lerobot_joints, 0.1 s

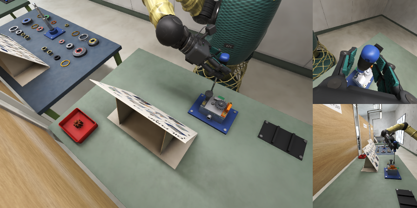R joints 143 34 45 99 8 -61 93, 670 -7 266, -23 79 -57, 96 29 3, 54. Torso joints 407. Base. Camera 1121 -19 674, -44 -29 -85, -43 90 -8
{"j1.pos": 143.3, "j2.pos": 34.3, "j3.pos": 44.9, "j4.pos": 99.3, "j5.pos": 7.7, "j6.pos": -61.0, "j7.pos": 93.3, "grip.pos": 48, "t1.pos": 407.1, "forward.pos": 0.0, "left.pos": 0.0, "turn_left.pos": 0.0}

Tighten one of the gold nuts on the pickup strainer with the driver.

{"j1.pos": 146.9, "j2.pos": 29.9, "j3.pos": 42.4, "j4.pos": 97.9, "j5.pos": 2.8, "j6.pos": -63.4, "j7.pos": 95.9, "grip.pos": 48, "t1.pos": 407.3, "forward.pos": -0.2, "left.pos": 0.0, "turn_left.pos": 0.0}
